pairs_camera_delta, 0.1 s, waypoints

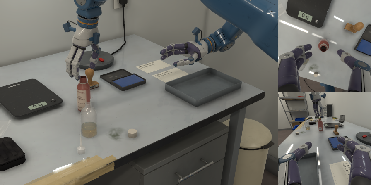R 113 -120 1432, -87 34 -36, -48 -44 76, 68, tips 0 -43 146, 12 42 147, -12 42 147. L -169 -72 1231, -14 84 53, 53 -39 76, 68, tips 0 43 145, 12 -42 147, -12 -42 147. Camera 1404, 2 -89 -46

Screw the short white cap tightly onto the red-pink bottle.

R: position x=-1 y=+0 z=+1 rotation rx=-1.6 ry=+1.1 rz=+1.0 grip=+1 thumb thumb_x=+0 thumb_y=+0 thumb_z=+0 index index_x=+0 index_y=+0 index_z=+0 middle middle_x=+0 middle_y=+0 middle_z=+0 | L: position x=+0 y=+3 z=+2 rotation rx=+0.0 ry=+0.0 rz=+0.1 grip=-1 thumb thumb_x=+0 thumb_y=+0 thumb_z=+0 index index_x=+0 index_y=+0 index_z=+0 middle middle_x=+0 middle_y=+0 middle_z=+0
